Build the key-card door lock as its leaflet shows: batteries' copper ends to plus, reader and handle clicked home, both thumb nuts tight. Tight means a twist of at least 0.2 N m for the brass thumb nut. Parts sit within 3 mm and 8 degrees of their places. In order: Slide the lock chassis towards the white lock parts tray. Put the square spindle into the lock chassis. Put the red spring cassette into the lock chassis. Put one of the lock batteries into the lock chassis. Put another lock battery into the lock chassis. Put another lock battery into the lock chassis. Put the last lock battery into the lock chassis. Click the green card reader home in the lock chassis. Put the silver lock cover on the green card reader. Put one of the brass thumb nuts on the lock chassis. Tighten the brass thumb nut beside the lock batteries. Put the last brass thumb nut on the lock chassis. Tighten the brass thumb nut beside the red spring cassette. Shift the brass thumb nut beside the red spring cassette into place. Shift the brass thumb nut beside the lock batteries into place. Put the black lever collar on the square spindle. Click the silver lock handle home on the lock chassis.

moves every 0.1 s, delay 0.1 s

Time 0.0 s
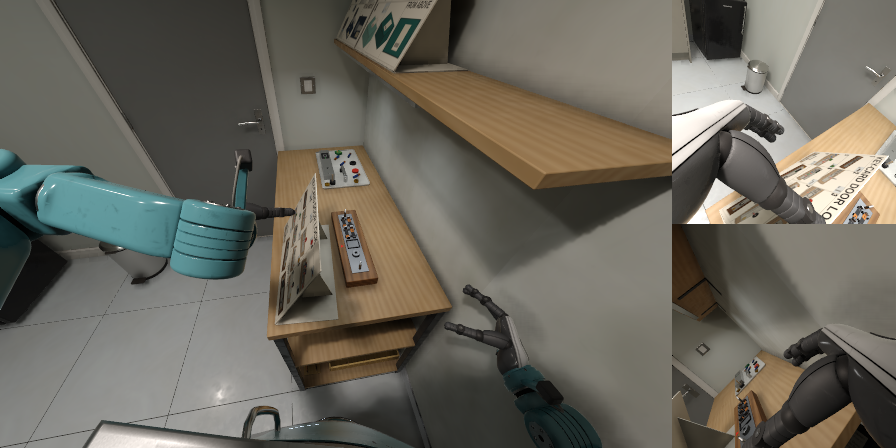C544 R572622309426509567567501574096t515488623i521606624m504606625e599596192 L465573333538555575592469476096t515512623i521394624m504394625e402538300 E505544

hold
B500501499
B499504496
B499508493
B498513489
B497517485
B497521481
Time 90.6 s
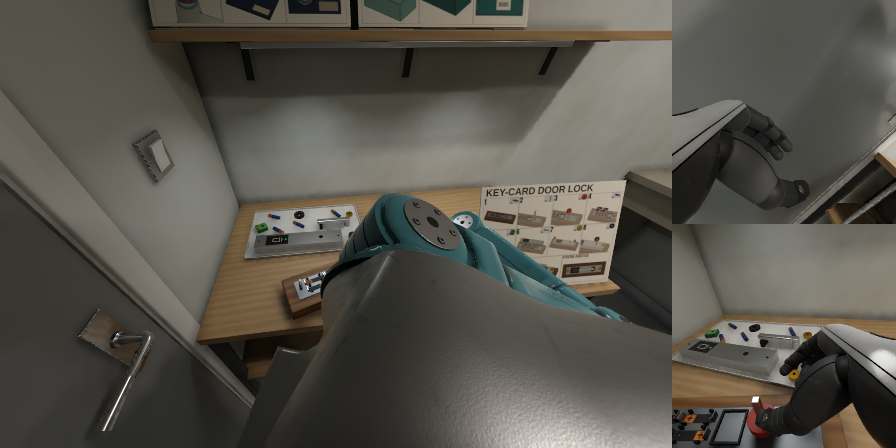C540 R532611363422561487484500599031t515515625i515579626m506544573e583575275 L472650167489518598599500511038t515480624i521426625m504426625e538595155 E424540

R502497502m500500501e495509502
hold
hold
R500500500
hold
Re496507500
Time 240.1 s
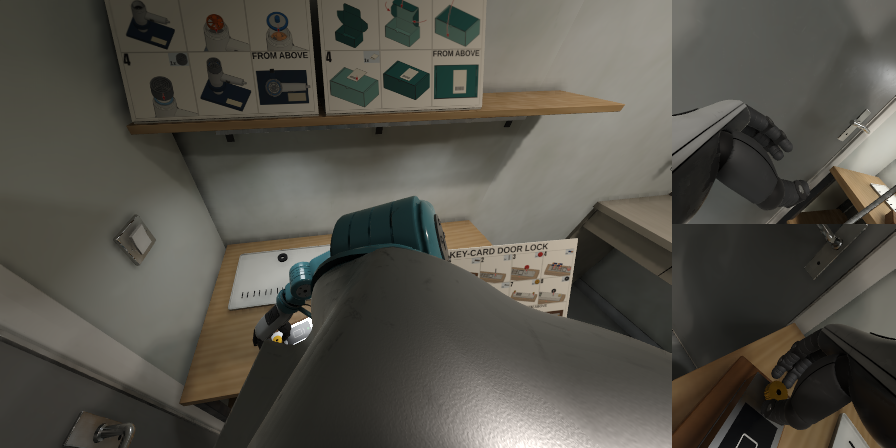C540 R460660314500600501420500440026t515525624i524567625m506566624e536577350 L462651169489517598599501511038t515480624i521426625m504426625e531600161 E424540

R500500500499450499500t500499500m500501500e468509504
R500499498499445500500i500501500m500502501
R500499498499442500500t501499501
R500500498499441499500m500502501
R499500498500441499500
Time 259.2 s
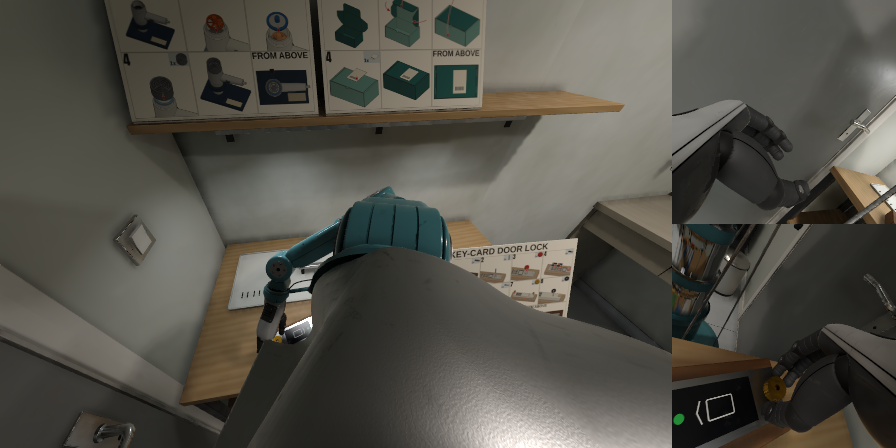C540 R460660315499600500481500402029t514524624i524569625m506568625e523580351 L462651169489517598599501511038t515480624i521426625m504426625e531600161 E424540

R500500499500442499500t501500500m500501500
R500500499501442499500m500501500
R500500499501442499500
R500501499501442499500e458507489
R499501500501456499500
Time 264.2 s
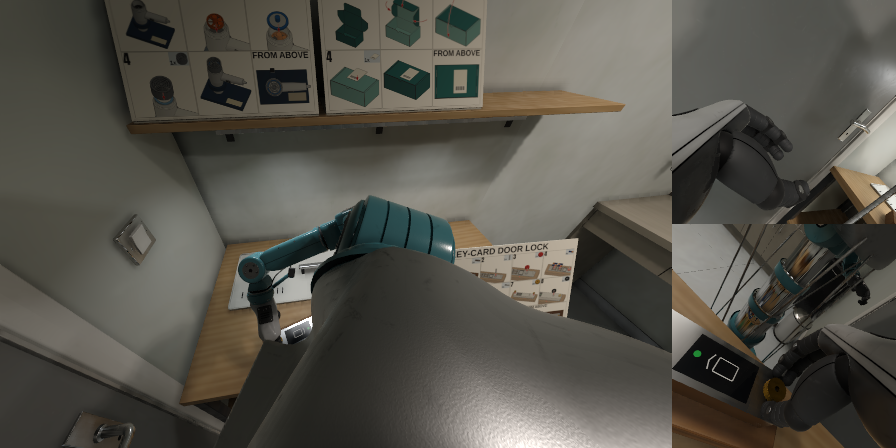C540 R460660315499600499545500411030t515524624i524570625m507569625e510586348 L462651169489518598599500511038t515480624i521426625m504426625e531600161 E424540

R500501499501443499500
R500501500501460499500i500499500
hold
R500500500501496500500
hold
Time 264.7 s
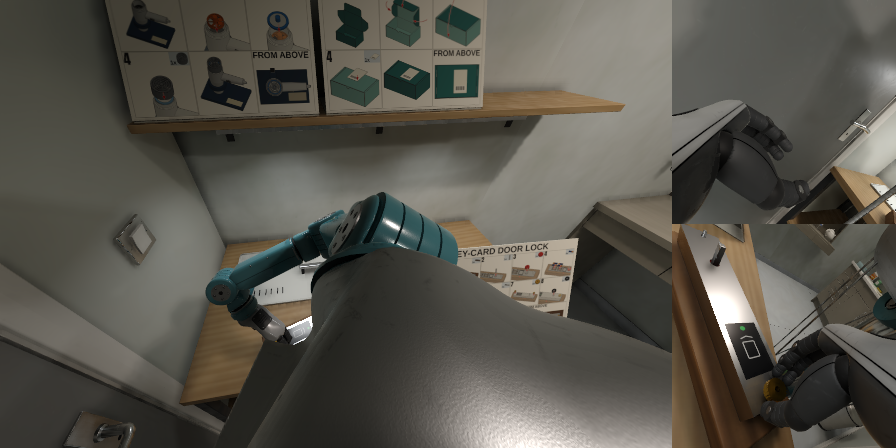C540 R460660315500600500586500449030t515524624i524569625m506569625e499588344 L462651169489517598599501511038t515480624i521426625m504426625e531600161 E424540

hold
R500500500500502500500t500504500i500496500m500496500
R500500500500506500500t500505500i500495500m500495500
R500500500500512500500i500495500
R500500500500520500500t500504500i500497500m500496500
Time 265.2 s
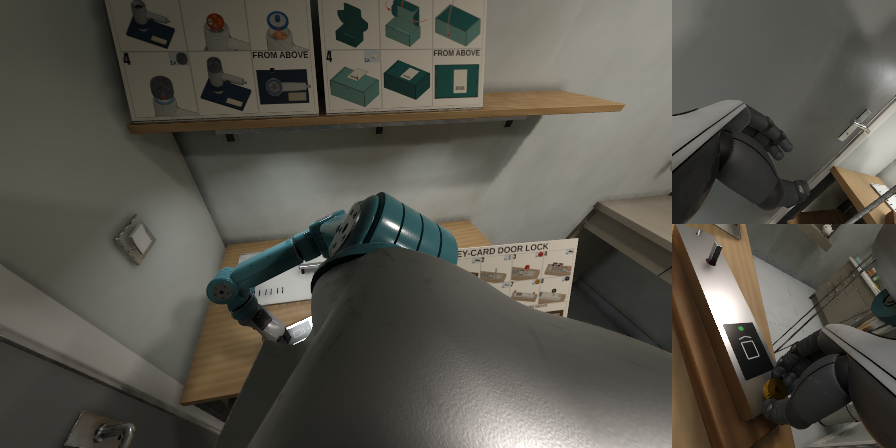C540 R460660315500600500581500442022t515528624i524565625m506565625e500588345 L462651169489517598599500511038t515480624i521426625m504426625e531600161 E424540

R500501500500535500500m500499500
R500501500500548500500t501508498i499496499m500497499
R500500501500555500500t502513496i499494498m500495497
R500500501500557501500t502514495i499493497m500494497
R500499501500557501500t503515496i499491497m500493498e541478513
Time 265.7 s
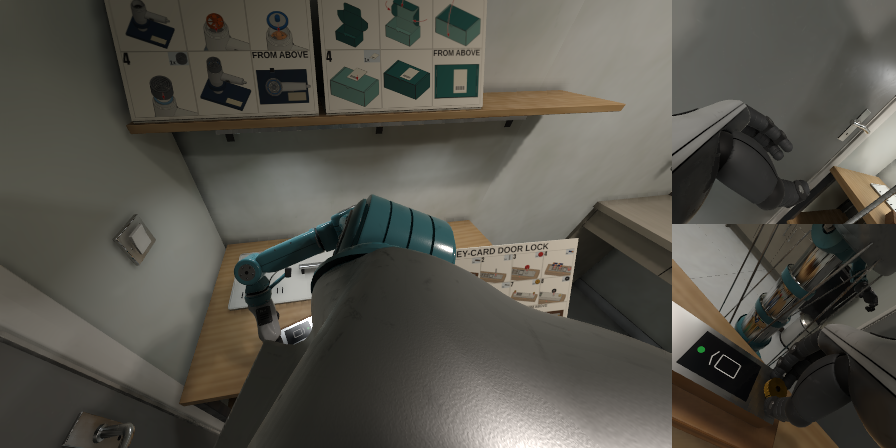C540 R460661315500600501512501401018t514531624i524564625m506563624e516583350 L462651169489517598599500511038t515480624i521426625m504426625e531600161 E424540

R500499501499556501500t503514496
R500499501499551501500
R500499501500546500500
R500499500500544500500e525491498
R500499498500542501500e537511482
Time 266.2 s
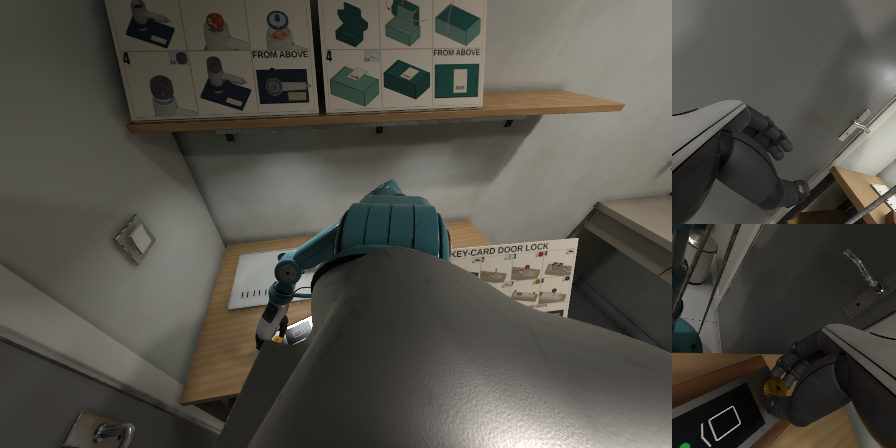C540 R460661315501600500430501429017t515531624i525564625m507562625e532574353 L463650169489517598599500511038t515480624i521426625m504426625e531600161 E424540

R500499498500541502500e547529464
R500499499500545501500e550542445
R500499500500551500500t504513496m499496498e543544434
R501499500500555500500t504513497i498493498e531542429
R500499500501555500500t504512497e518543417
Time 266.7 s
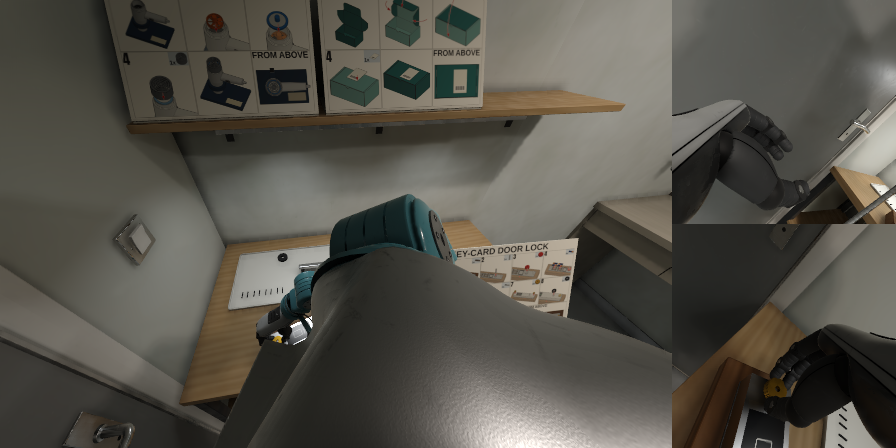C540 R460661315500600499400500505017t514530624i525563625m506562625e553592327 L462651169489518598599500511038t515480624i521426625m504426625e531600161 E424540

R500499500501543500500
R500499500501523500500i498492498
hold
Rt502507498i499493498m500498499
hold
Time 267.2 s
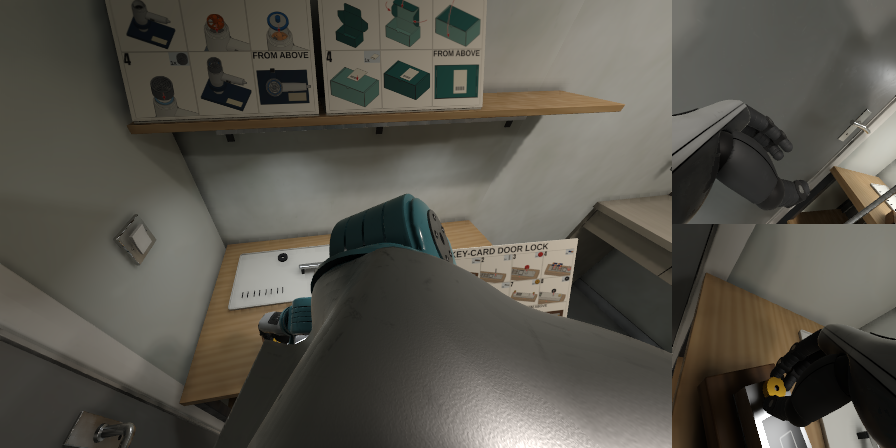C540 R461661315500600500410500544017t515530624i524564625m506561624e555601306 L462651169489518598599500511038t515480624i521426625m504426625e531600161 E424540

Rt502506499i499495499m500499500
Rt501503500i499498500
R500501500t500501500i500501500m500501500
R500500500t500499500i500502500m500501500
R500498500t500499500i500502500m500503500
R500490500t500498500i500503500m500503500
R501482501500499499500t500495500i500505500m500506500
R507477507501496494500
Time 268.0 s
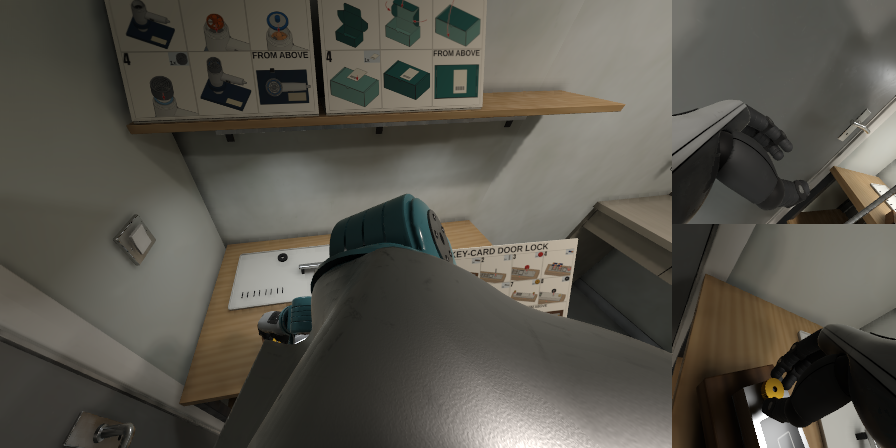C540 R461658315500600500410500543023t515527625i524567626m506564625e555601308 L462651169489517598599500511038t515480624i521426625m504426625e531600161 E424540

R513477514502493489500t500497500m500504501
R518480521503489485500m500503501
R522484525503486482500
R525487528502485481500
R526489528500484482500
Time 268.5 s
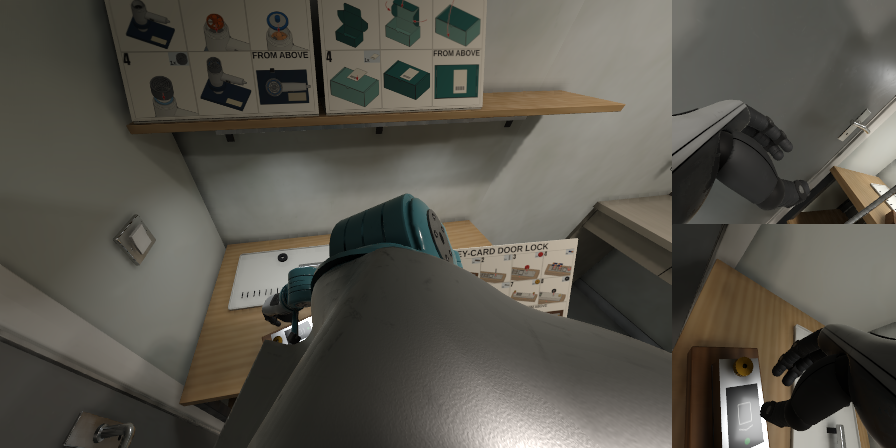C540 R470648325522597507406520527031t515524625i524570626m506570625e554590329 L462651169489517598599500511038t515480624i521426625m504426625e531600161 E424540

R526491528498483483500
R526492528497483485500
R525494527495484487500
R525495526493484490500
R523496524491485493500e506479507
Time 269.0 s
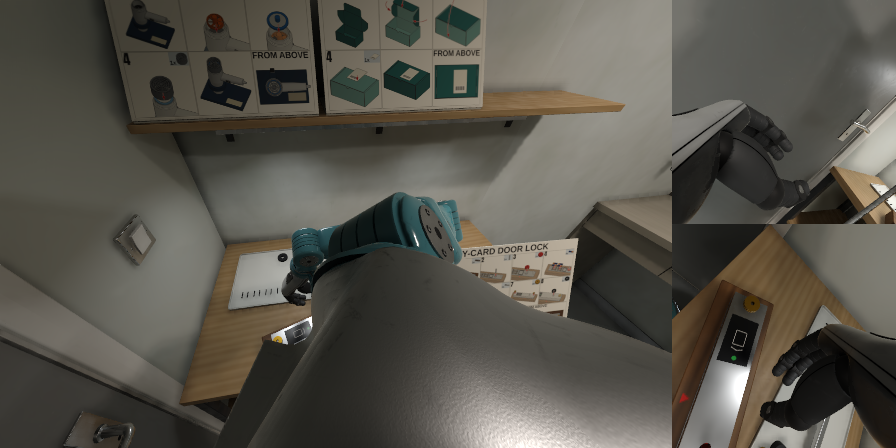C540 R484643340545589512411545497032t515524625i524570626m506570625e554572343 L462651169489517598599500511038t515480624i521426625m504426625e531600161 E424540

R521498523491486495500e508493498
R519500522491486496500e506505493
R518501520490485498500e504507493
R517502520490485500500e502502497
R516504522490485502500
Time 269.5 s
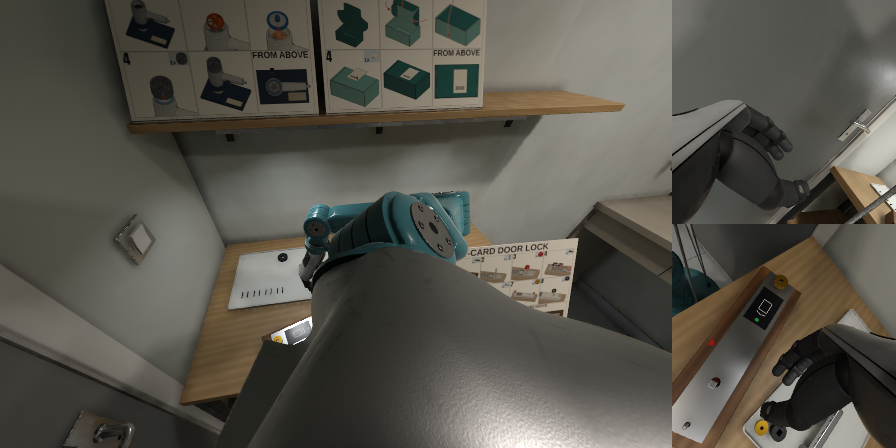C540 R496643352547588509420547463032t515524625i524570626m506570625e557571341 L462651169489517598599500511038t515480624i521426625m504426625e531600161 E424540

R515506522490484506500
R513509522490484510500
R512516521491484514500
R510523521492485516500
R508531520494486518500
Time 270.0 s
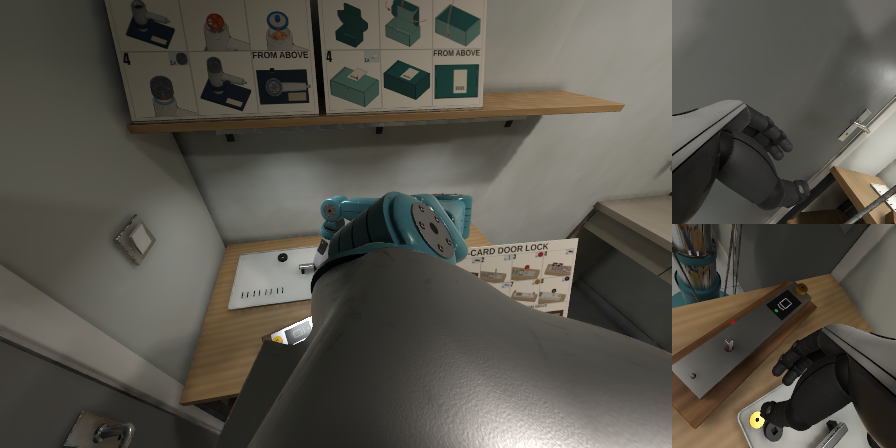C540 R501648362530595504426526438032t515524625i524570626m506570625e556574341 L462651169489517598599500511038t515480624i521426625m504426625e531600161 E424540

R506536519495488519500
R504534515497490517500
R502527511499493514500
R501515506
R501505502501499503500
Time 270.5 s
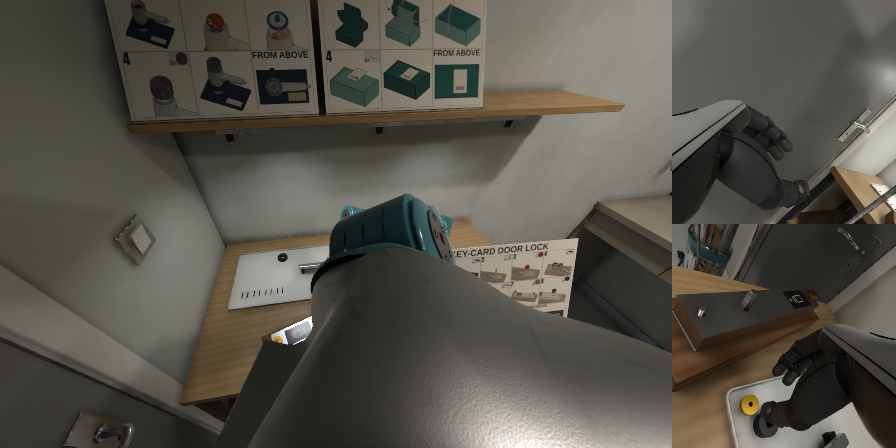C540 R502664370501600499434500424032t515524625i524570626m506570625e548584339 L462651169489518598599500511038t515480624i521426625m504426625e531600161 E424540

hold
hold
R500500500500500499500
hold
hold
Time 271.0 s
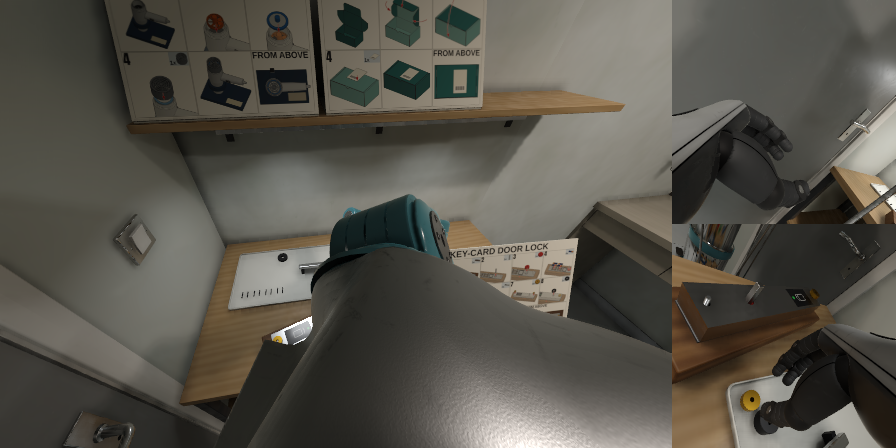C540 R502664370500600500435500424032t515524625i524570626m506570625e548584339 L462651169489517598599500511038t515480624i521426625m504426625e531600161 E424540

R500512500
R500523500500501500500
R500526500
R500522500
R500520500
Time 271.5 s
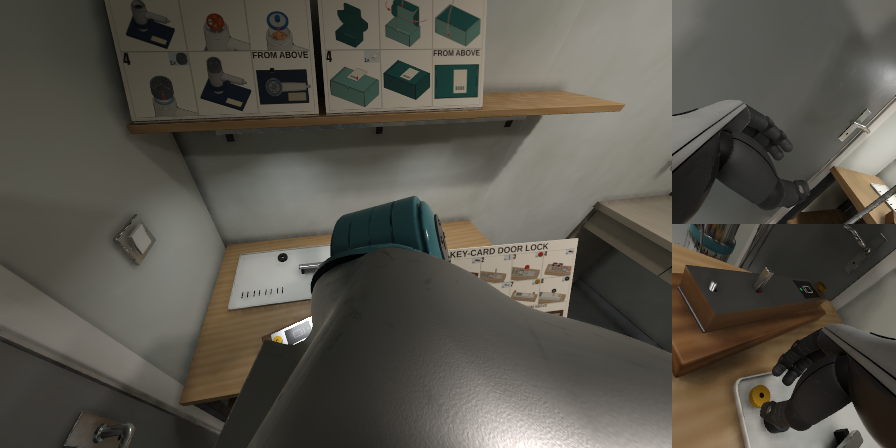C540 R502673370500600500434500425032t515524625i524570626m506570625e542589338 L462651169489517598599500511038t515480624i521426625m504426625e531600161 E424540

R500518500
R500511500
hold
Ri500501500
hold
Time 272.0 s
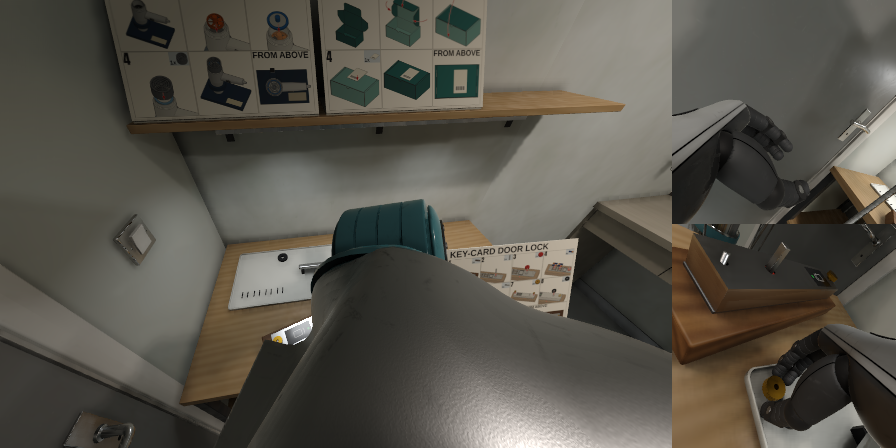C540 R502679370500600500434500425031t514524625i524569625m506570625e538591338 L462651169489517598599500511038t515480624i521426625m504426625e531600161 E424540

Rt501500500
Rt501506500i500495500m501495500
hold
Ri500495500m500495500
Rt500506500i500495500m500494500
Ri500497500m500494500
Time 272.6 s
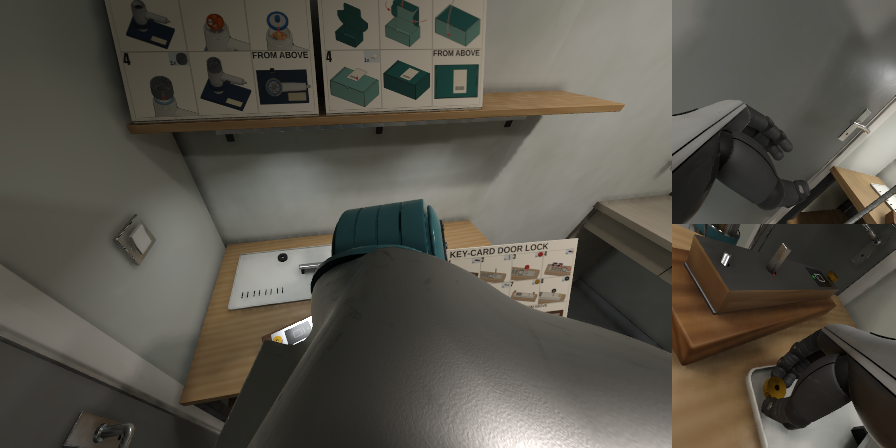C540 R502679370500600500434500425021t515528625i524564626m506564626e538591338 L462651169489517598599500511038t515480624i521426625m504426625e531600161 E424540

Rt500501500i500500499m500494500
Ri500500499m500494499
Rt501508498i499495499m500498499
Rt501515496i499492499m499496498
Rt501520494i499490498m499494497
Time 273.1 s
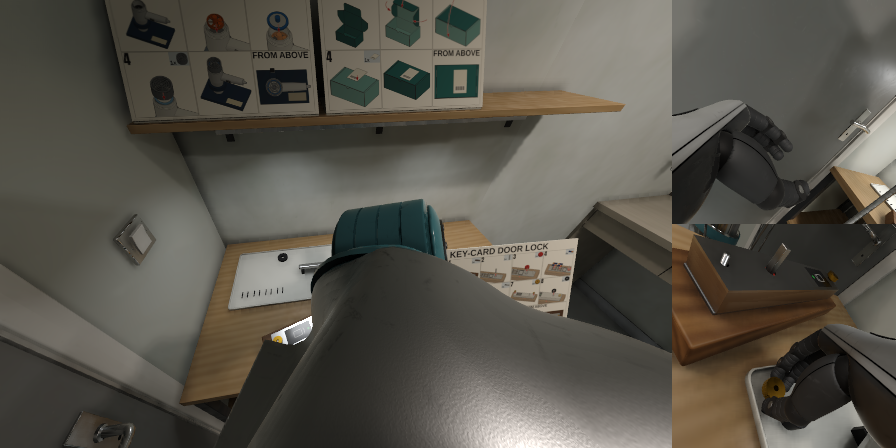C540 R502679370500600500434500425017t515530625i524563626m506560625e538591338 L462651169489517598599500511038t515480624i521426625m504426625e531600161 E424540

R500496500
R500488500
R498477501500499498500t502515496i498491497m500494497
R496467500500498494500t502512497i498492498m500495498
R501459500499500492500
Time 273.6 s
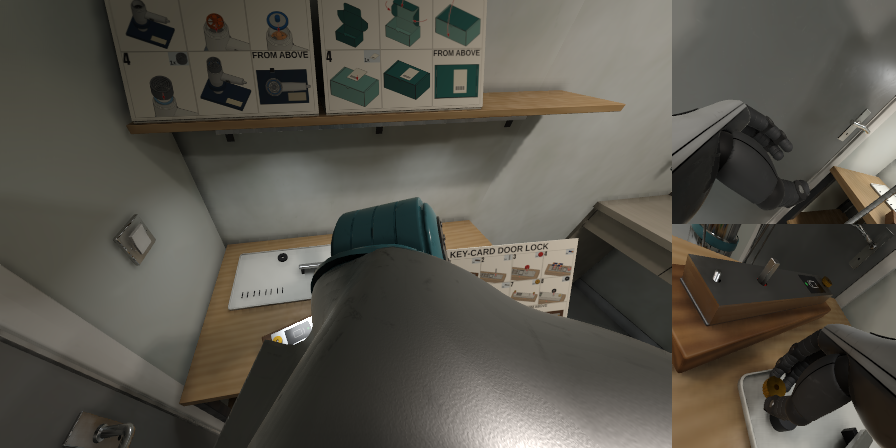C540 R502668370506600500435504424016t514530625i524563626m506560625e544587339 L462651169489517598599501511038t515480624i521426625m504426625e531600161 E424540

R512452501499506490500t503513497
R524459493500512492500t503515495i499491497
R534475476500516496500t503517495i499490497m500494497
R538491461501516501500e550500449
R534501452502514505500t502517495e541517430
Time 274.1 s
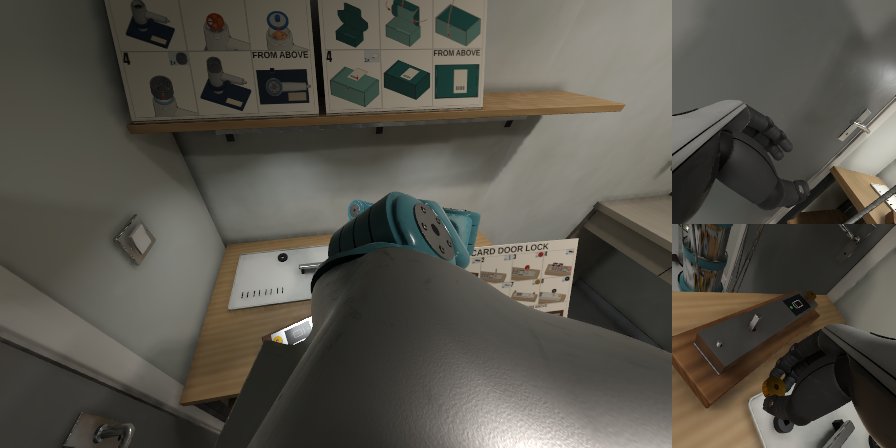C540 R516653359513599499420510440016t515531624i525563626m506559625e565577330 L462651169489517598599501511038t515480624i521426625m504426625e531600161 E424540

R523506455502509509500e525526428
R512508464501504510500t502514496i498491497m500495498e511521445
R504507478501500508500t502513496m500496498e503512469
R500504491500499504500t502512497i498492497
hold
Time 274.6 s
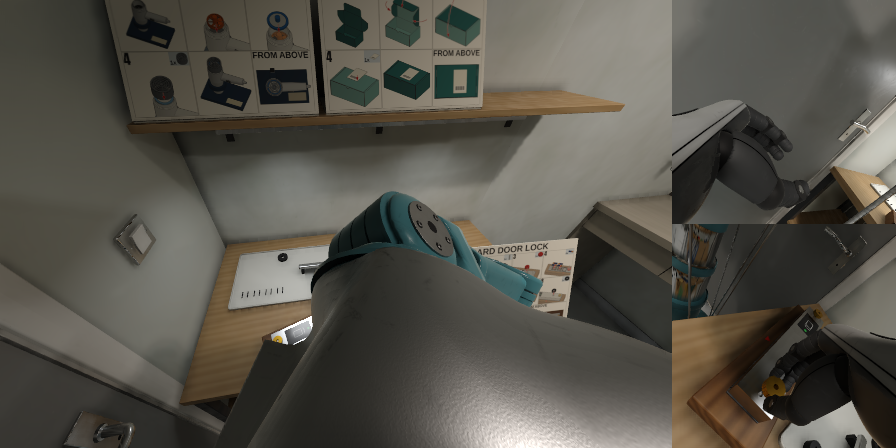C540 R521656346500600501417501445016t515530624i524563626m507560625e572585306 L462651169489517598599500511038t515480624i521426625m504426625e531600161 E424540

R500501500
hold
hold
R500500500499500500500
R501501501498500500500
R501503501498500499500
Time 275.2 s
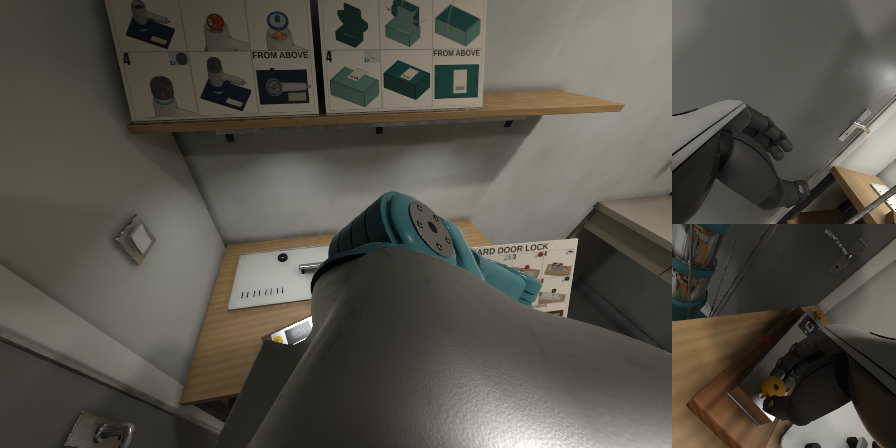C540 R521657346500600499417500444016t515530625i524563625m507560625e572585307 L462651169489517598599500511038t515480624i521426625m504426625e531600161 E424540

R500505500
R500506500
R500505500
R500505500
R500505500
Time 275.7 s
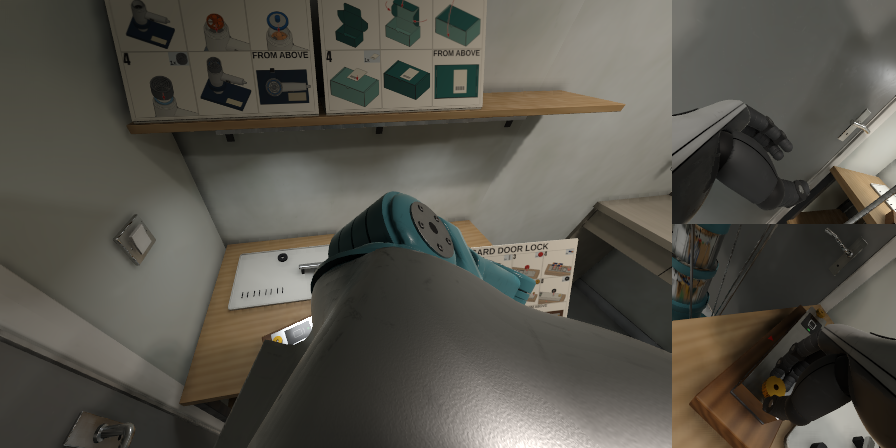C540 R521659346501600498417500444016t515530625i524563625m507560625e571586307 L462651169489517598599500511038t515480624i521426625m504426625e531600161 E424540

Rm500497499
R500501500
hold
hold
R500501500501510501500
R501501500502521501500
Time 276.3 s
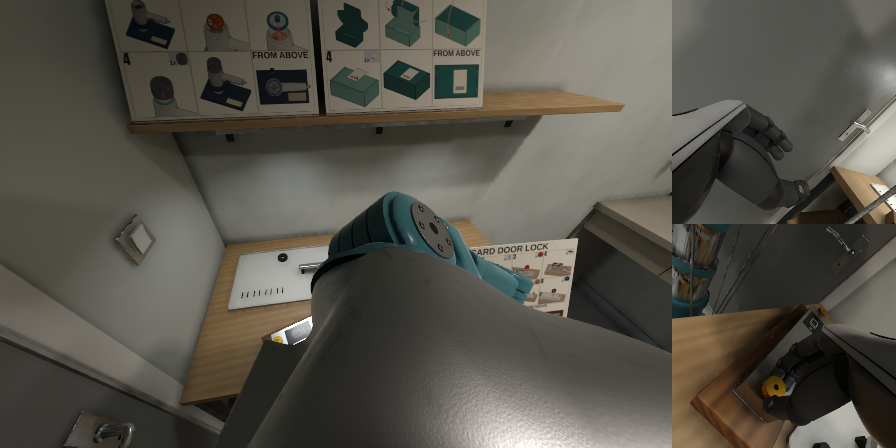C540 R521660346501600498414500448016t515530625i524563625m507560625e571587306 L462651169489517598599500511038t515480624i521426625m504426625e531600161 E424540

R501500500502534501500t502514497i498491498
R501501500501543500500t503515496m499496499
R502501500501547500500t503517495i498490497m499495498
R502501500501548500500t503518495
R502501499500549500500e492504451
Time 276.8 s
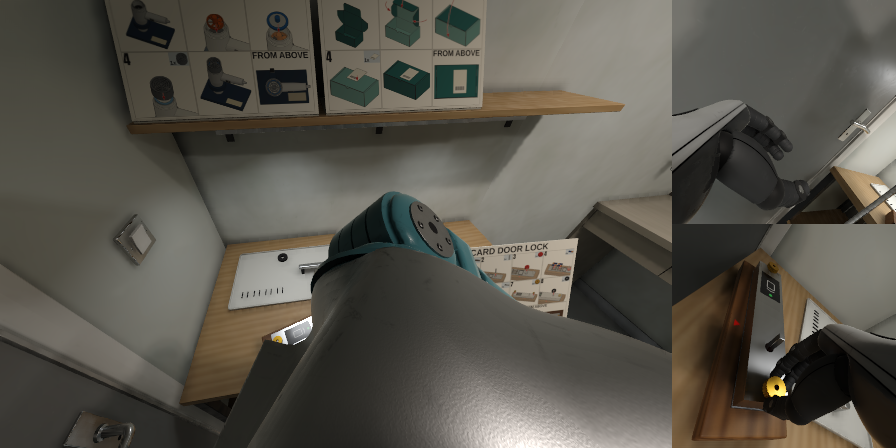C540 R522660346500600500402500519016t514530625i524562626m506560625e571590283 L462651169489517598599500511038t515480624i521426625m504426625e531600162 E424540

R501501499500546500500i498489496e495498461
R501501500501530501500e499496477
R500501500501512501500
Rt504515496i498490497m500496498
Rt505516495m500495498
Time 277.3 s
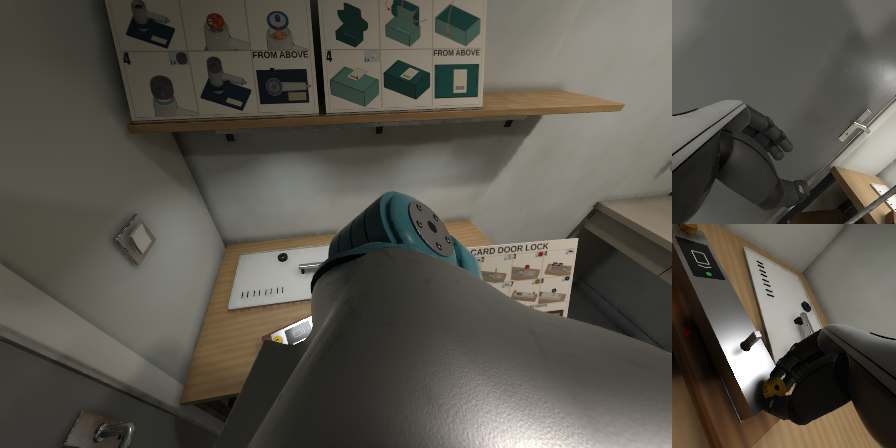C540 R522660346500600501419499559016t514530625i524562625m506560625e570589272 L462650169489517598599500511038t515480624i521426625m504426625e531600162 E424540

Rt505517495i498489497
R500500500500495500500t502509498i499494498m500497499e507494509
R499500500500487500500t499500500i500499500m499500500e514487521
R499500500500473500500t499499500i500501500m500501500
R499500500500457500500t499499500i500501500m500502500e516484550
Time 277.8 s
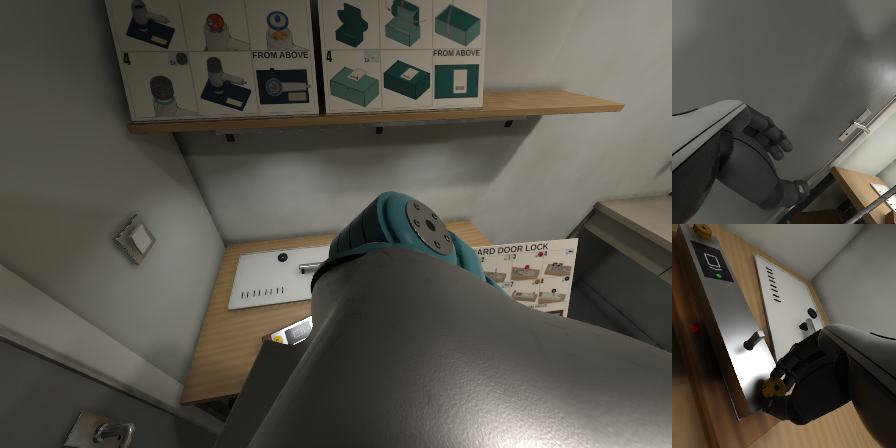C540 R522660346500600501409499542019t514528625i524564626m506560625e575585280 L462651169489517598599500511038t515480624i521426625m504426625e531600161 E424540

R499501501499446499500t499499500i500502500m500503500e505494555
R498500501500443500500t500498500i500502500m500503500e492507550
R497499500500442500500t500494499i500506499m500508500
R498499499500442500500t501496499i500505499
R499500500500442499500i500502500
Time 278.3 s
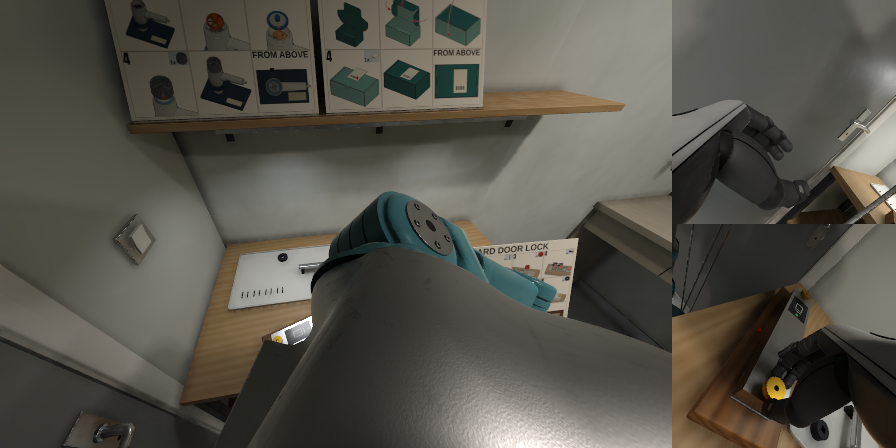C540 R521660346499600500416500446030t514524625i524569625m506568625e573583308 L462651169489517598599500511038t515480624i521426625m504426625e531600162 E424540

R499500499500443499500t501500500m500501500
R499500499500443499500
R499500499500442500500t500501500
R500500499500442500500
R500500499500443499500
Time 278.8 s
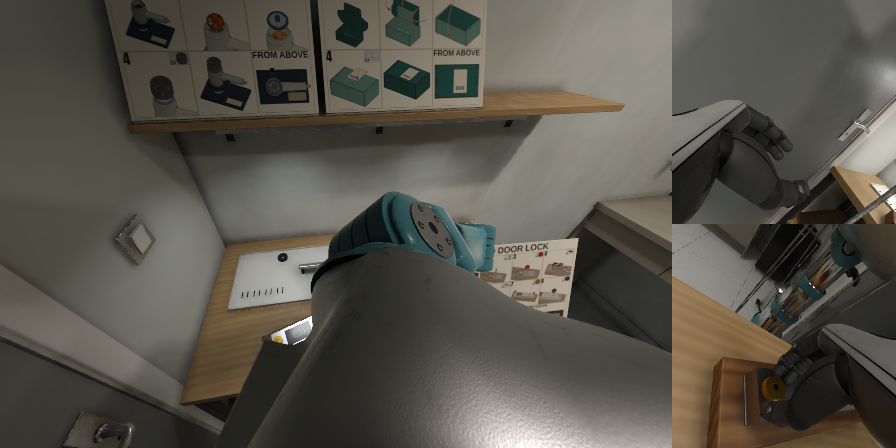C540 R521660345499600500504500400030t515524624i524569626m506569625e563578331 L463651169489517598599500511038t515480624i521426625m504426625e531600161 E424540

R500500499500443499500
R500501499500443500500e478484530
R501501498500455500500
R500500499500478500500
hold
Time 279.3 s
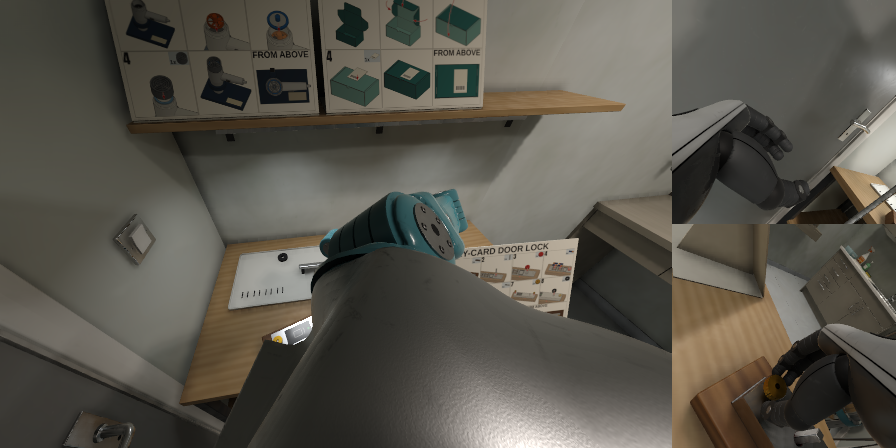C540 R521660345500600500576500435030t515524624i524569626m506569625e554572343 L463650169489517598599500511038t515480624i521426625m504426625e531600161 E424540

R500500500500500500500
hold
Rt500503500i500496500m500497500
R500500500500502500500t500505500i500494500m500495500
R500500500500505500500
R500500500500512500500t500504500i500498499m500496500
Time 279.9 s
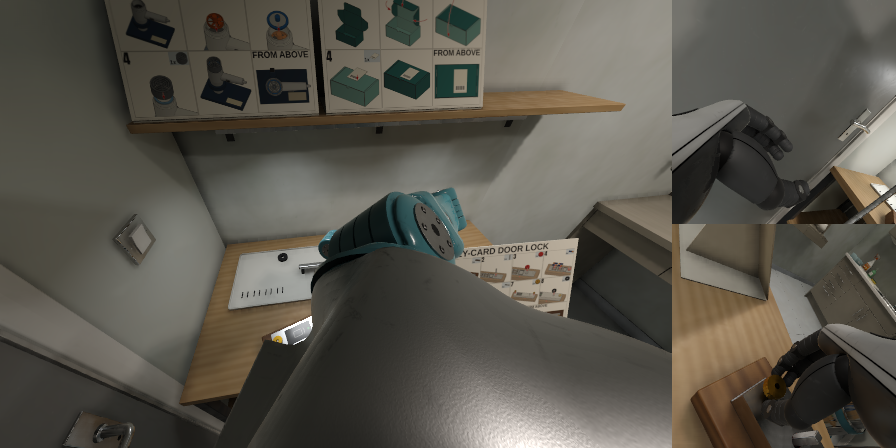C540 R521660345500600500575500434023t515527624i524565626m506566625e554572343 L463650169489517598599500511038t515480624i521426625m504426625e531600161 E424540

R499500501500521500500t500502499i500497499m500500499
R499500501500535500500t501506498i499495498m500498499
R499500501500548500500t502509497i499492498m500497498
R500500501500555500500t502510498
R500500501500557500500t502510498i498491498m500497499
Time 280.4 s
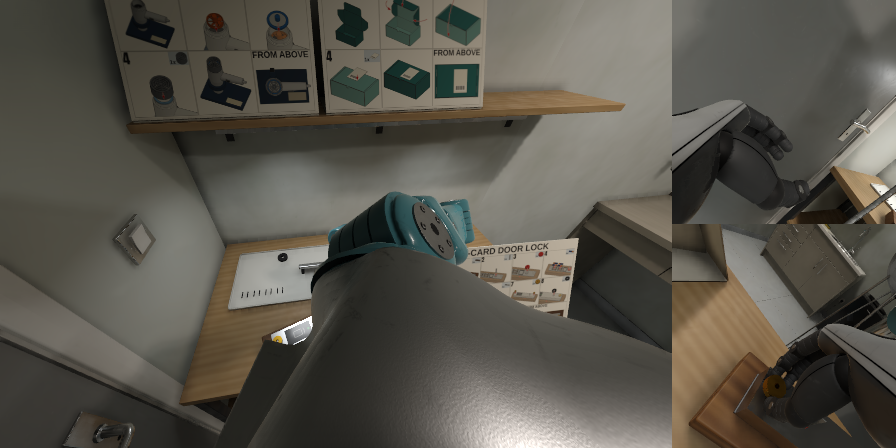C540 R521660345500600500526500403018t515530624i525565625m506562624e561576334 L462650169489517598599500511038t515480624i521426625m504426625e531600161 E424540

R500500501500557500500t502512497m500497499
R501500501500557501500
R501500501500556501500t503515496i498489497m500497499
R501500501500556500500e517513446
R501500500500556500500e511517439
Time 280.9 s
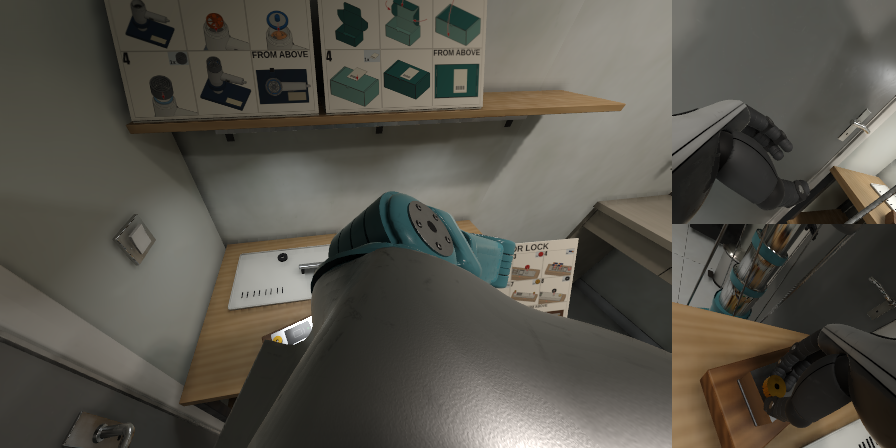C540 R521660346500600499430499428017t514530624i524564626m506560623e572582312 L462650169489518598599501511038t515480624i521426625m504426625e531600161 E424540

R501500500501557500500
R501500500501557500500t503513496e506506441
R501500499501556500500t503512497i499490498m500498500
R501500499501555500500t503511497i499491498
R501500499501552500500t503510498m500499500e493503451
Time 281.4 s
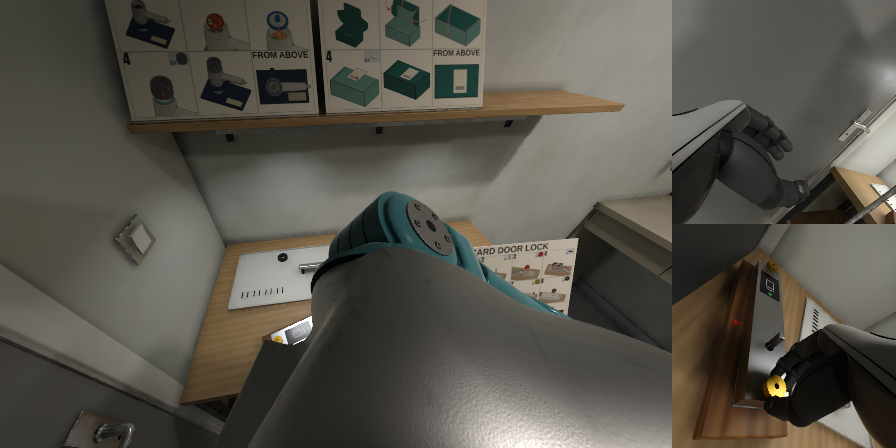C540 R522660346500600500403500522016t514531624i525564626m506560624e573587281 L462651169489518598599500511038t515480624i521426625m504426625e531600161 E424540

R500500499501534500500t503507499i498492498e496499472
R499500499501514500500t503505499i498493498m500501500
Rt503503499i498495498m500502500
Rt503503499
R499500500t502502500m500502501
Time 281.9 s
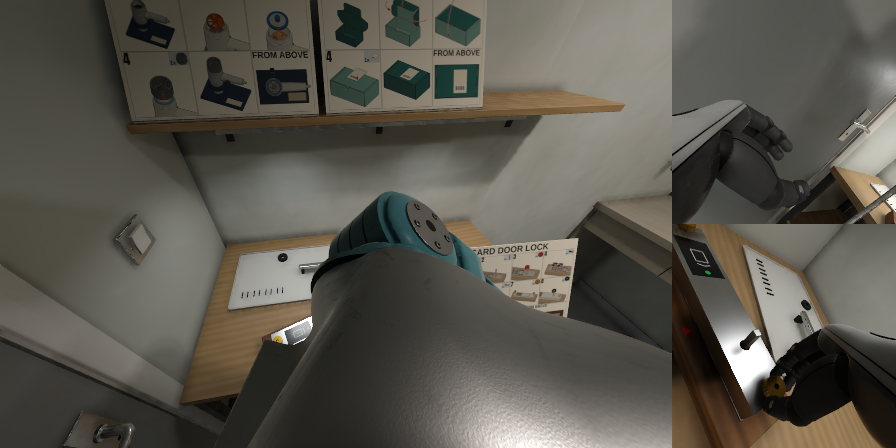C540 R522660346500600500420500560018t515529624i524564626m506561624e572587274 L462651169489517598599500511038t515480624i521426625m504426625e531600161 E424540

R499500500500495500500t501502500i500497500m500500501
R499499500500487500500t500501500i501500500m500499500
R499499500500474500500t500500499i500501500m500499499
R499500500500459500500t500499500i500502500m500501499e515484548
R499500501500448500500t500498500i500503500m500502500e503496551
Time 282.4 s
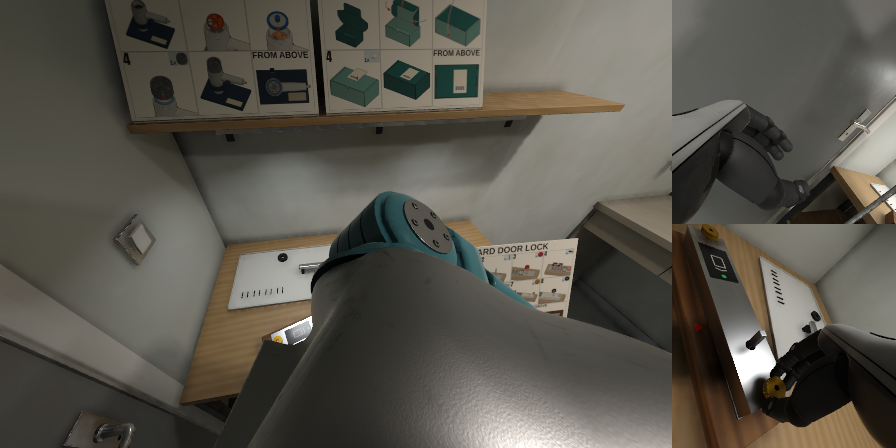C540 R522660346500600501407500536020t515528624i524565626m506562624e578582287 L462651169489517598599501511038t515480624i521426625m504426625e531600161 E424540

R498500501499443500500t500497500i500503500m500503500e489511545
R497499500500442500500t500497500i500505500m500505501
R497499500500442500500i500503500m500505501
R499500499499442500500
R499500499499442499500
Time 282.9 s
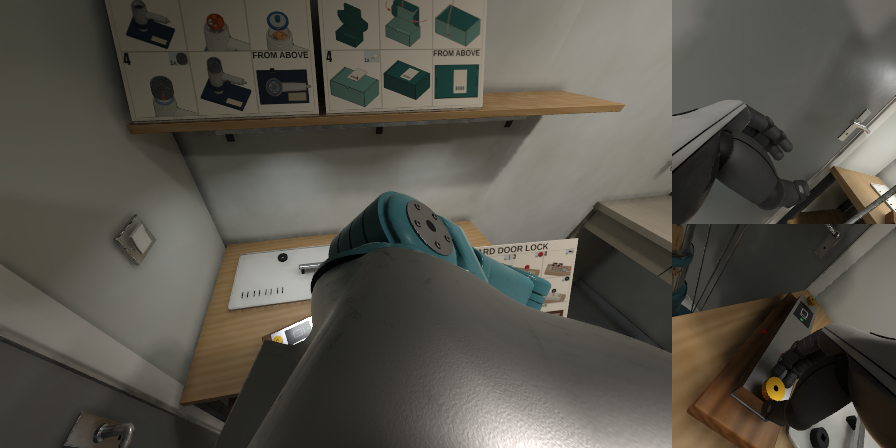C540 R521660346499600501420500439029t514525624i524570626m506567625e572583313 L462651169489517598599500511038t515480624i521426625m504426625e531600161 E424540

R499500499500442499500t501500500i499499499m500501500
R499500499500442499500
R500500499500443500500
R500500499500443500500
R501500498500443500500
